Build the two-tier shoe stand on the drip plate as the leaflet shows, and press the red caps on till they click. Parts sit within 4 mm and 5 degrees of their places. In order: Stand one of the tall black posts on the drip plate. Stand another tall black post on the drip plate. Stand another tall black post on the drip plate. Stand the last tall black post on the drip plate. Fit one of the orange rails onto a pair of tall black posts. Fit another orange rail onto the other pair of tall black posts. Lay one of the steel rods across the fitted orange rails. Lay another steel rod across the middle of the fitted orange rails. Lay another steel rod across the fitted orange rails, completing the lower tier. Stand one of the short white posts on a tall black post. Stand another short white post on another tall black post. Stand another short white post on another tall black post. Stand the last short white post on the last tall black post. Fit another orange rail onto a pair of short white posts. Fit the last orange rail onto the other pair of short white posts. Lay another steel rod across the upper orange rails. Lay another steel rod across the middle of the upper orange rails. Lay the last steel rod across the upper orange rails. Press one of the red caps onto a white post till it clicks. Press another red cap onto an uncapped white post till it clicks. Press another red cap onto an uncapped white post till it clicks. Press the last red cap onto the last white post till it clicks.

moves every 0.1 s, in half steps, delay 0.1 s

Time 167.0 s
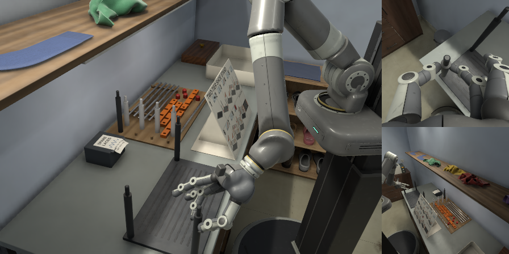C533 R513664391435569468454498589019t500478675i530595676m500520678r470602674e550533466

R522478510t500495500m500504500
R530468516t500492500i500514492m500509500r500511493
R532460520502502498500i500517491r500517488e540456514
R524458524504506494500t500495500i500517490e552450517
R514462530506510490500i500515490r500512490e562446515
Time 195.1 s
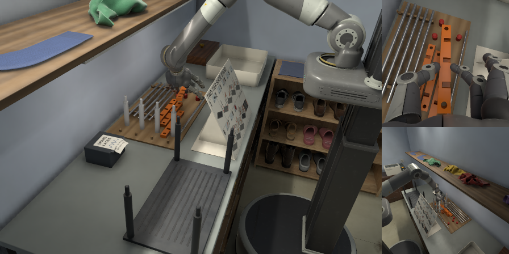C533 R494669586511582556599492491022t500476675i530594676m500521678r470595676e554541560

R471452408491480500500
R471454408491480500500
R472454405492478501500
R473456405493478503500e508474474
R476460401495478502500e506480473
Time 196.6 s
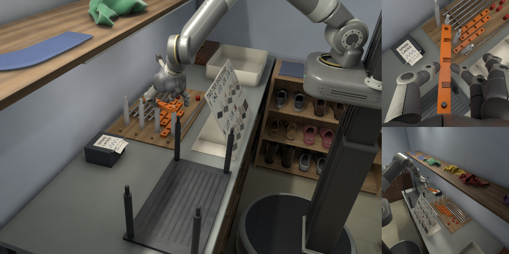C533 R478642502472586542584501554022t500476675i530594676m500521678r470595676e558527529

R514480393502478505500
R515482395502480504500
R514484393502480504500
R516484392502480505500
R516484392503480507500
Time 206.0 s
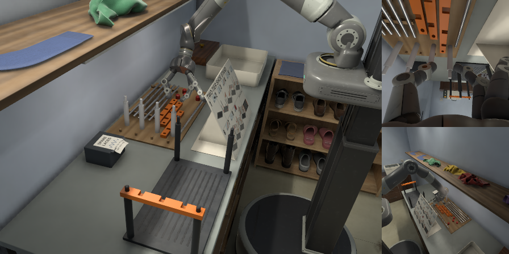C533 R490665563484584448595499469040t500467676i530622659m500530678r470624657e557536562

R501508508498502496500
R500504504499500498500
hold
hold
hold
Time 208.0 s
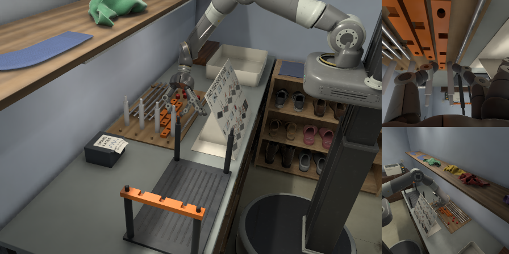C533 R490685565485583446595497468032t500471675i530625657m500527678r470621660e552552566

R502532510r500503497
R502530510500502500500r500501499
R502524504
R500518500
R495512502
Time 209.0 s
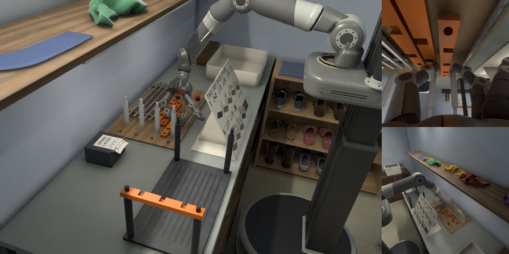C533 R488693567484583446594497467028t500475674i530625657m500527678r470625657e551559568

R519506494t500493503
R523508492499500498500
R525510491
R522510490
R508510488t500501500
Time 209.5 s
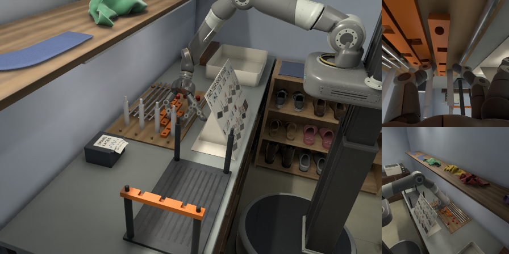C533 R493693566483583447594498467035t500468677i530625657m500527678r470625657e552556568

R489502485t500501499
R486500484t500502499
R485500485
R490500491
R497500497t500501500
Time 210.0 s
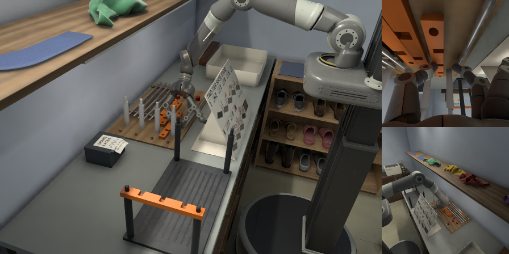C533 R490693562484583446594497467033t500470676i530625657m500527678r470625657e551557566

hold
Rt500501500
Rt500501500
R504500505
R511500515
R515500524
R518502527
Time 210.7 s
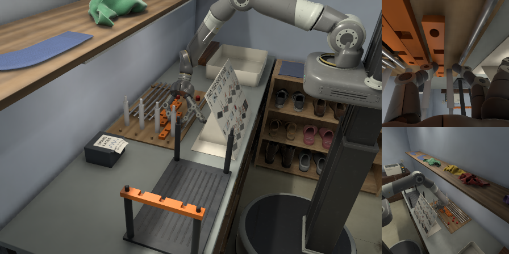C533 R492693564484583446594497467032t500471676i530625657m500527678r470625657e551557567

R519502529
R518500531
R515500535
R515500535
R516500530
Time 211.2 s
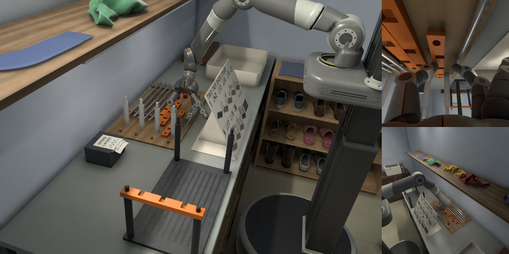C533 R496694573484583446594497467032t500471676i530625657m500527678r470625657e553557572

R514500522
R511502515
hold
R503498501
R500490500
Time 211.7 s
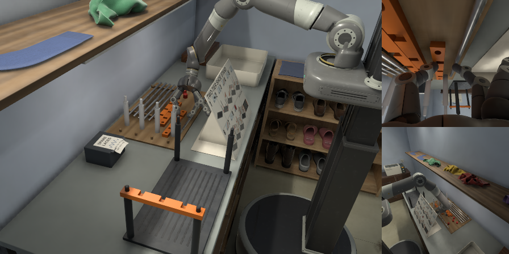C533 R499694577484583446594497467032t500471676i530625657m500527678r470625657e554557575

R500490500
R500494500
hold
hold
R493500488t500501500
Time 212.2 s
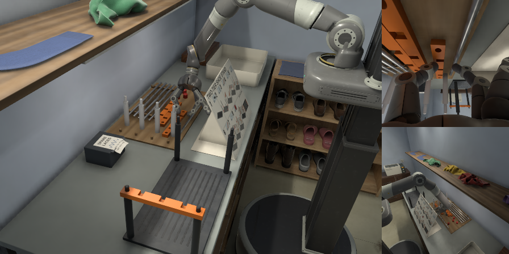C533 R499692577484583446594497467032t500471676i530625657m500527678r470625657e554556574

R483498477500502500500t500505499i500499501m500494499r500498502
R477498468t500501500i500499500m500499500r500499500
R478498464500502500500r500499500
R478498464500502500500i500501499r500501499
R478498466500502500500i500505496
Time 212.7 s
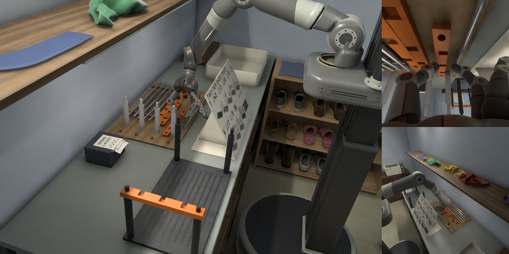C533 R494692569484583447594496466029t500473676i530620661m500525678r470624657e552556569

R480498469500502500500i500505496
R484502479500502500500
R491510489
R498520496
R502524499
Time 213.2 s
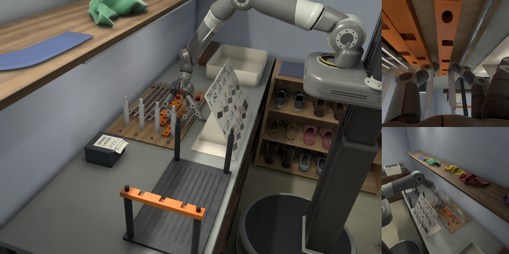C533 R490694564483583447593496465029t500473676i530623658m500525678r470625657e551558566

R502522499
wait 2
R500502500
Rt500499500
Rt500503500m500497500
Rt500504500m500490500
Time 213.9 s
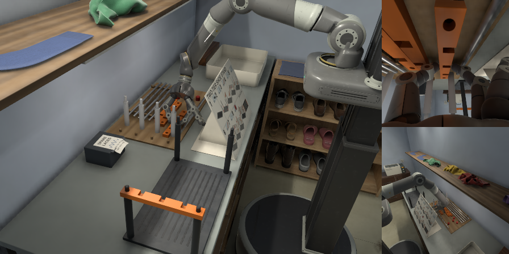C533 R491697564483583447593497465028t500473676i530623658m500525678r470625657e550560567

hold
Rt500500501m500501500
Rt500505498i500500499m500495497r500498502
Rt500510496i500496503m500488494r500493506
R500500500t500513495i500493506m500482493
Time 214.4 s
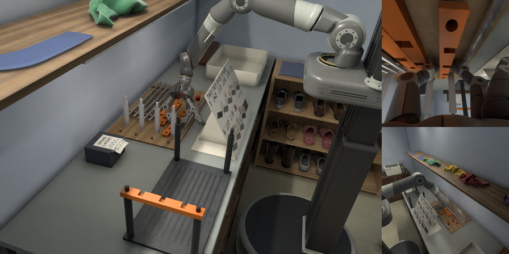C533 R490697564483583447593497465022t500475675i530620661m500520677r470623659e550560567

R502492505i500493506r500492506
R501482513t500509497i500494504m500487495r500492506
R501478517t500504499i500494504m500493498r500492506
R503478521t500501500i500495503m500496499r500492505
R507478532i500493504r500492505
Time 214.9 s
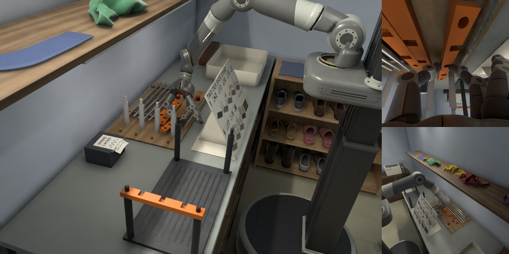C533 R491692567483583447593496465016t500478674i530609669m500518677r470611668e551557568

R510476543t500503500m500493498r500492505
R509474546t500505499i500493504m500492497r500492505
R508476542t500506498i500494503m500491496r500492505
R506480534t500507497i500495503m500489495r500494503
R507488525t500508497i500496502m500487494
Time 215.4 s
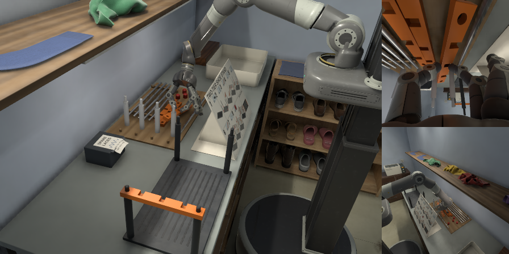C533 R493686579483583447593496465015t500479674i530600674m500517677r470599675e554555573

R503494512i500497501m500486494
Rt500509497m500484493r500498501
Ri500498501r500498501
Ri500498501
R500498500
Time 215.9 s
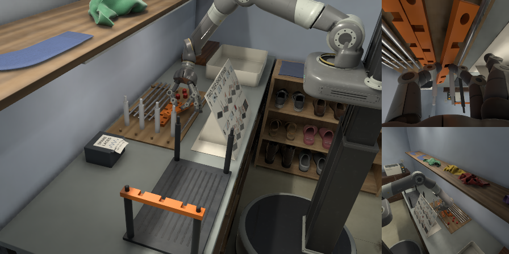C533 R494685580483583447593496465014t500480674i530596676m500517677r470596676e554554573

R502494499502496504500
R504488498503490507500
R505478498505482511500e513474510
R507470497506476515500e516468511
R510466498505472517500e516466506
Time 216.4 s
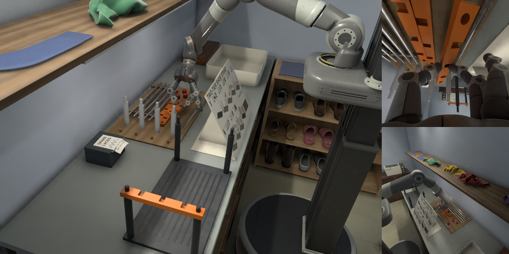C533 R495681580483583448597505476014t500480674i530595676m500518677r470596676e557549574

R512464493506470519500
R510464493508470518500
R510464493508468518500
R509466490508468518500
R507466486508468518500
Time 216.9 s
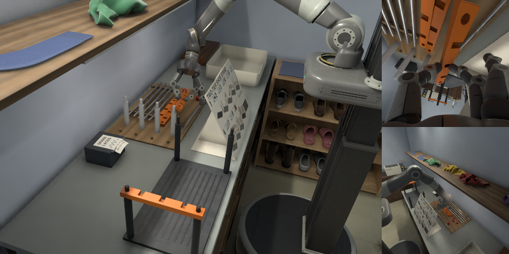C533 R498672578483584449597524507014t500480674i530595676m500518677r470596676e562539575

R505468482508468518500
R505468481508468518500
R504470479508468518500
R504470479508468518500
R503470477508468518500
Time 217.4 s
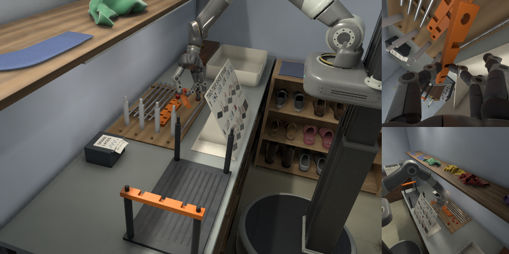C533 R499663572483585451584539538014t500480674i530595676m500518677r470596676e566530573

R503470477508468518500t500508498i500499500m500482493r500499500
R504472474507468516500
R504472474507470516500
R504472474508468518500
R505472476511468519500
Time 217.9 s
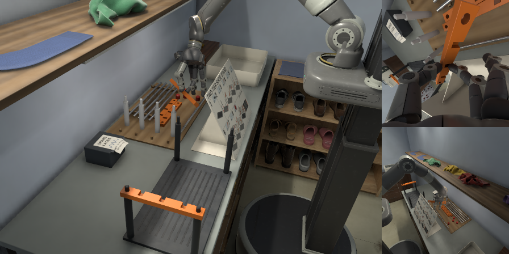C533 R500655566483586453561547564014t500481674i530594676m500518678r470595676e571522571

R504474474510470518500
R506474473508470518500
R508476473508468518500
R508476474508468518500
R506476473510468518500
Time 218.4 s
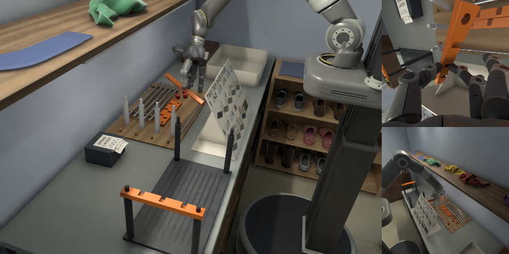C533 R501649559481587455530549582014t500481674i530594676m500518678r470595676e577514569

R506476473510468518500
R506476473511468519500
R508478474508470518500
R506478473508470518500
R504480474510468518500
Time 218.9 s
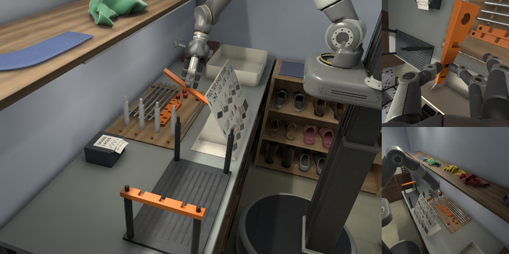C533 R503642551478588457495543590014t500481674i530594676m500518678r470595676e583508567

R504480474512468517500m500481491
R504480474511470519500
R504482474511470519500
R505484476510470518500
R504486479508474514500
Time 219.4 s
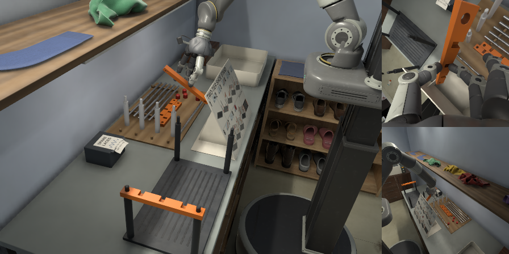C533 R504637544475588460462529588014t500480674i530594676m500517678r470595676e588504566

R503490481507480510500
R502492486506486508500
R500494491504490505500
hold
hold
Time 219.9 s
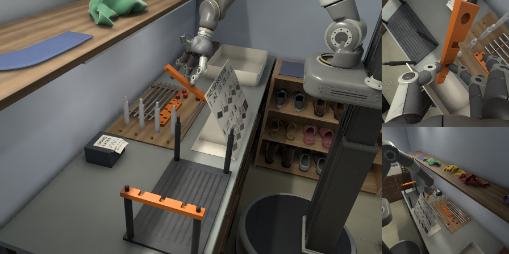C533 R504636541474589461449522583014t500480674i530594676m500517678r470595676e590502564

R501500502501500502500
hold
hold
R500498496501496502500
R502496490502490505500
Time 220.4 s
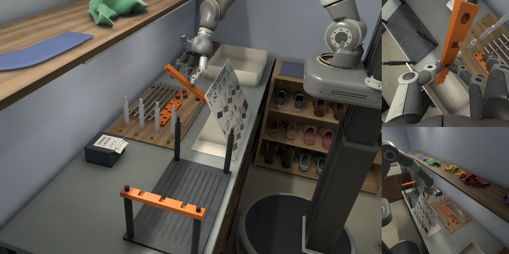C533 R504635541474588461448521583014t500480674i530594676m500517678r470595676e590502565

R504492485506484508500
R505488481509478511500
R503486477511474515500
R504484474512470517500
R504484474512470517500
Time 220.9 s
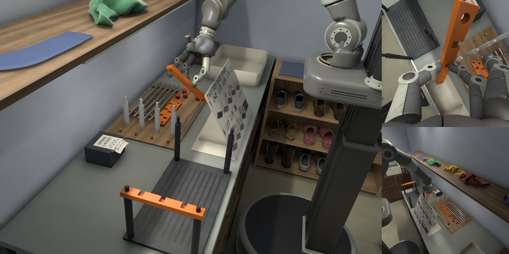C533 R505632535471588463429507571014t500480674i530594676m500517678r470595676e593500563

R504486474514470516500
R504486474514470516500
R503484472514470516500
R504484474513470514500
R502486475513470514500
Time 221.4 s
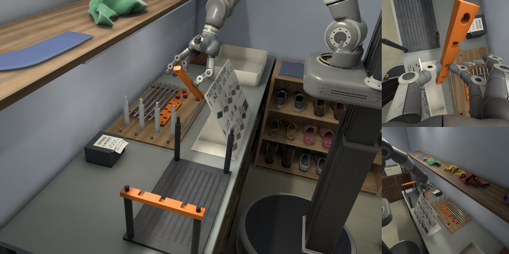C533 R506628528468589466413487547014t500480674i530594676m500517678r470595676e597497561

R504488474514470516500
R504486474514470516500
R504486474513470514500
R504488474515470513500
R504490474515470515500
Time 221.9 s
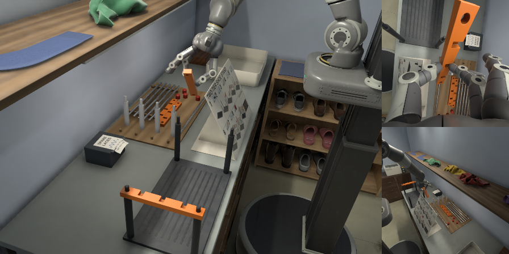C533 R507625521465588468406469517014t500480674i530594676m500517678r470595676e600495558

R505490472515470515500
R506492473515470513500
R506494473515470513500
R508496474515470513500
R508496474515470515500
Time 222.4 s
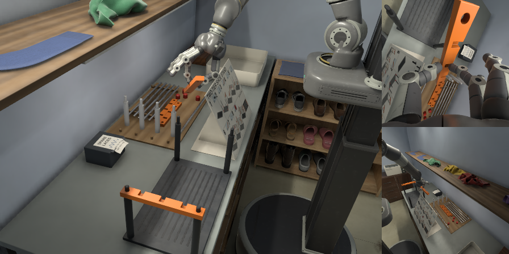C533 R508623514462588470411457485014t500480674i530594676m500517678r470595676e602493555

R510498474515472515500
R510502474516472512500
R510502474516470512500
R511504475517470514500
R512506477517470514500
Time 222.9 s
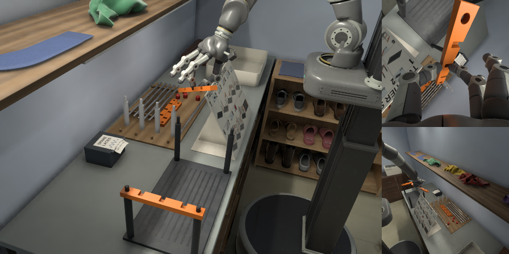C533 R511624507459587473426450454014t500480675i530594676m500517678r470595676e603492551

R511506475516470512500
R513508475516472512500
R513510475519472513500
R514512477519470513500t500507498m500480490
R516514476518470512500
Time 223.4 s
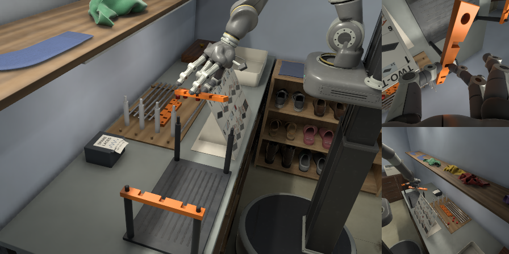C533 R515626500455586475450453428014t500480675i530594676m500517678r470595676e603491543

R512516477518472512500
R514520477518472512500
R514526477518474512500
R511532480516476511500
R509540485515480509500
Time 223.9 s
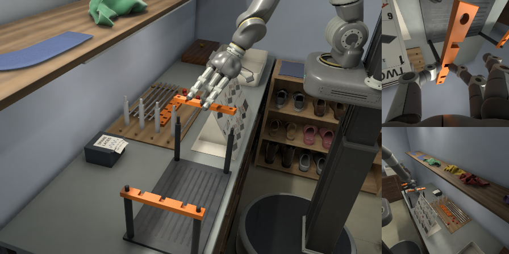C533 R518633493452585477476462411014t500480675i530594676m500517677r470595676e600491530

R507546490511484506500e469518459
R505538491508490503500e469518474
R502528499503496503500e477514482
R502518499e486510489
R504510498
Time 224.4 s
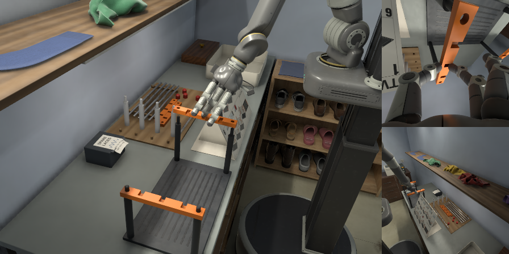C533 R519642492451584478485467407014t500479675i530594676m500517677r470595676e593495523

R500502500500500500500
R500500500
hold
R500500500
hold
R501500502499496498500
R503502501500494496500
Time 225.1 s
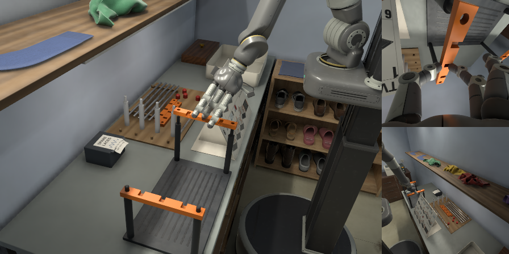C533 R519643492451584478485467407014t500479675i530594676m500517677r470595676e593496524

R501504502
R500508500499498498500
R500514500
R500516500
R502510499
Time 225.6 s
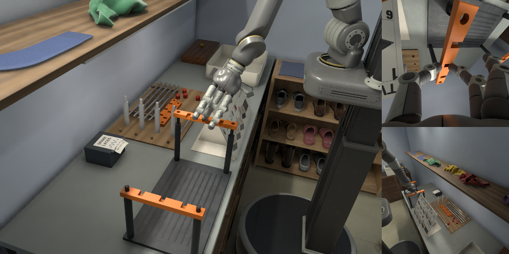C533 R519645492454585476487467406014t500479675i530594676m500517677r470595676e590497525

hold
hold
hold
hold
R500510500
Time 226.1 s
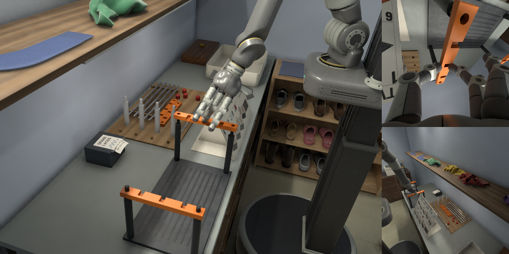C533 R519646492454585476487467406014t500479675i530594676m500517677r470595676e589497525

R500522500
R500532500
R500532500
R500520500
hold
